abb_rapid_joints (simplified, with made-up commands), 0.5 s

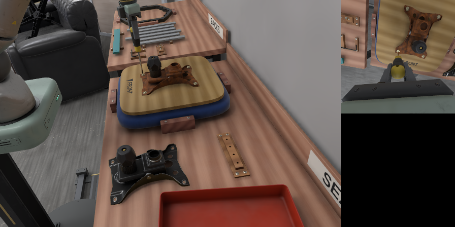R joints 3 38 55 101 -35 61 -132, 448 309 263, 0 0 -100, 29 -96 0, 31. Torso joints 559. Base. Camera 492 -770 624, 4 81 -58, 99 -13 -11
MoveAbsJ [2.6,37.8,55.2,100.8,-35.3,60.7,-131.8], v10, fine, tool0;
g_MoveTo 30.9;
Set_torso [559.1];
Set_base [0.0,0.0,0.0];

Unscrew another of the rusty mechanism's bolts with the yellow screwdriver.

MoveAbsJ [-7.9,31.8,39.1,100.3,-23.6,56.5,-73.4], v150, fine, tool0;
g_MoveTo 21.4;
Set_base [0.0,-0.2,0.0];
